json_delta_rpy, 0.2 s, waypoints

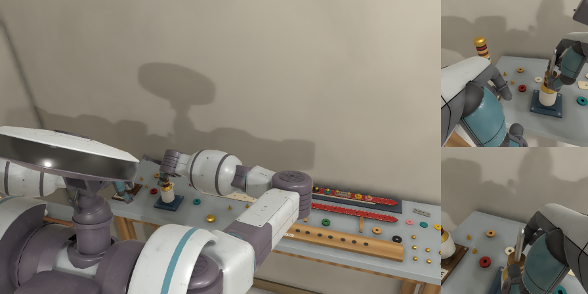R 747 208 949, 3 45 -89, 100 0 3, 13, tips 25 34 133, 26 80 135, 9 55 83. L 602 272 984, 20 -37 -91, -87 -49 1, 29, tips 24 -24 133, 25 -92 135, 9 -54 93. Camera -344 -437 1934, 78 28 -57, 29 -95 -7

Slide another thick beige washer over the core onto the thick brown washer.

{"right": {"position": {"x": 0.7, "y": -0.7, "z": 0.1}, "grip": 0.10, "middle": {"middle_x": 0.0, "middle_y": 0.0, "middle_z": 0.1}}, "left": {"position": {"x": 0.3, "y": 0.1, "z": -0.2}, "grip": 0.25, "thumb": {"thumb_x": -0.4, "thumb_y": 0.3, "thumb_z": 0.0}, "index": {"index_x": 0.0, "index_y": -0.1, "index_z": 0.0}, "middle": {"middle_x": 0.0, "middle_y": 0.1, "middle_z": -0.5}}}
